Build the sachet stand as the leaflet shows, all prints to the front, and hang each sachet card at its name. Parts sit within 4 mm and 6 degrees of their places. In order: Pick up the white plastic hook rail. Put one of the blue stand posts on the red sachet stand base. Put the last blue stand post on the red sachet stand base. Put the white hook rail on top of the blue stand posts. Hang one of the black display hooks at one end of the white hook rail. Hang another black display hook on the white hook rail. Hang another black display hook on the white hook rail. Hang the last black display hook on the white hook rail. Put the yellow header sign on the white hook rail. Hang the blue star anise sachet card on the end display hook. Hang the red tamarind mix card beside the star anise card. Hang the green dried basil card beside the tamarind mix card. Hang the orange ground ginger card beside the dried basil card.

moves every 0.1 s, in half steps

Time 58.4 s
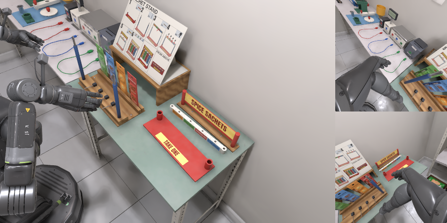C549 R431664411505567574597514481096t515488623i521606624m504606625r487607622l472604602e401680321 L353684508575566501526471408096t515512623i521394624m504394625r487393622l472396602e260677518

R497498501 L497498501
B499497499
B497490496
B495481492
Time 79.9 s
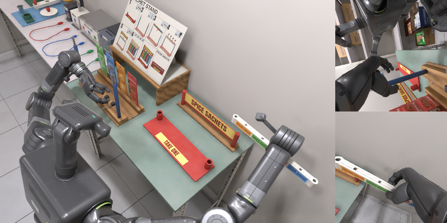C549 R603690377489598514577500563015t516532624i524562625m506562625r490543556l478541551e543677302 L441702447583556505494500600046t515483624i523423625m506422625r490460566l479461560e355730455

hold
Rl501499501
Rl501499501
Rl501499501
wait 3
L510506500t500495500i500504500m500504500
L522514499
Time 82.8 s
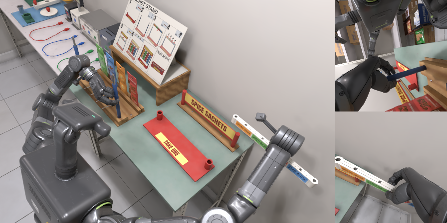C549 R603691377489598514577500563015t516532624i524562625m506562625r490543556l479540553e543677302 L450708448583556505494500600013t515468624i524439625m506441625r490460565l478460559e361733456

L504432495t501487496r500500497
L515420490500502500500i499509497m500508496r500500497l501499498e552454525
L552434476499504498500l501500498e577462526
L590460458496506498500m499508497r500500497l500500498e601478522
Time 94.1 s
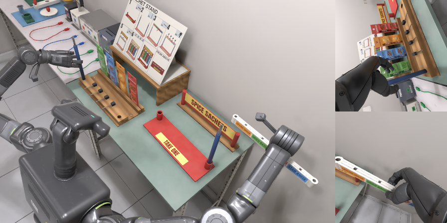C549 R603691377489598514577500563015t516532624i524562625m506562625r490543556l479540553e543677302 L390703504520556580403500525045t515484625i524423625m506423626r490460566l479461559e313705419

hold
hold
hold
L502506510t500497500i500503500m500503500
L507516524t500495500i500505500m500506500
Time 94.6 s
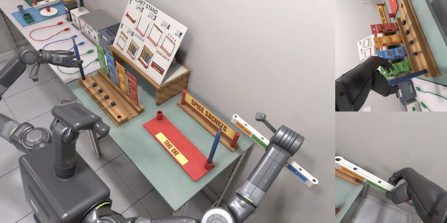C549 R603691377489598514577500563015t516532624i524562625m506562625r490543556l479540553e543677302 L391703504521556580403500525044t515483625i524423625m506424626r490460566l479461559e314705420

L510522535t500495500i500505500
L511522536503500500500t500495500i500505500m500506500
L510520535t500496500i500505500m500506500
L509518530t500496500i500505500m500506500
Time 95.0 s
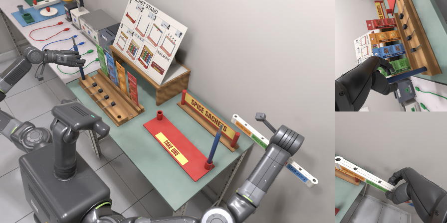C549 R603691377489598514577500563015t516532624i524562625m506562625r490543556l479540553e543677302 L393707511520556581403500525031t515477625i524430625m506431626r490460566l479461559e316705424

L505510518t500495500i500505500m500506500
Lt500495500i500505500m500506500
L499498498500500500500t500495500i500505500m500506500
Lt500495500i500505500m500506500
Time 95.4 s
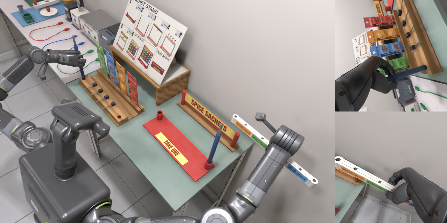C549 R603691377489598514577500563015t516532624i524562625m506562625r490543556l479540553e543677302 L394709514521555581403500525019t515472625i524436625m506439626r490460566l479461559e317705425

Lt500495500i500505500m500506500
Lt500495500i500505500m500506500
Lt500498499i500501500m500502499
Lt501493498i499502499m500503498r500500499
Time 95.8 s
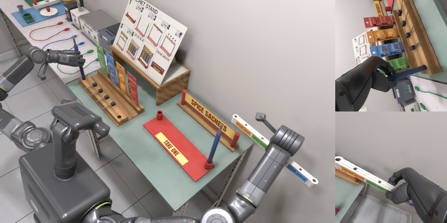C549 R603691377489598514577500563015t516532624i524562625m506562625r490543556l479540553e543677302 L394709514521556581403500525012t515470625i524440626m506444626r490460566l479461559e317705426

Lt501487496i499505498m500504497r500500497l500500498
Lt501484495i499507498m500506497
Li499507498m500506497r500500497l501500497
Lm500507497r500500497
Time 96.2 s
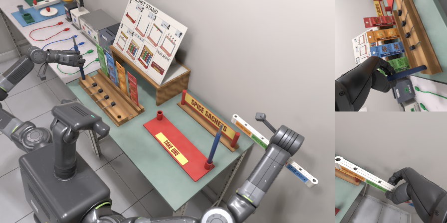C549 R603691377489598514577500563015t516532624i524562625m506562625r490543556l479540553e543677302 L394709514520556581403500525010t515467624i524440625m506444625r490460563l479461558e317705426

Ll501499498
L499492498r500500497l500500498
L499474498
L500452497r500500497l500500498
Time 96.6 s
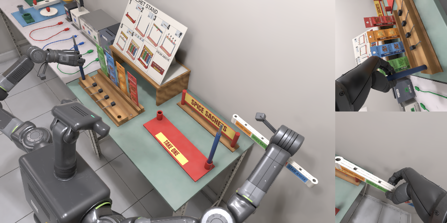C549 R603691377489598514577500563015t516532624i524562625m506562625r490543556l479540553e543677302 L394708514520556580403500525010t515467624i524440626m507444625r490460560l479461555e317705426

L507426493
L520416483500502500500r500499498l500499498
L554426459496504498500
L589452435493506500500
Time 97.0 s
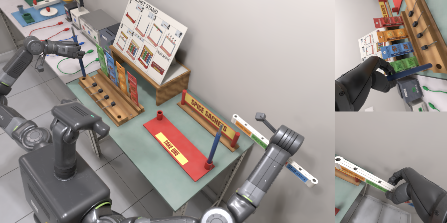C549 R603690377489598514577500563015t516532624i524562625m506562625r490543556l479540553e543677302 L398694511522556580403500526010t515467624i524440626m507444625r490459557l479460552e321704432

L611468417493508500500t501485496r499499499l500499499
L614474412493508500500
L610478410493506500500
L609480408491504501500i498508497r500499499
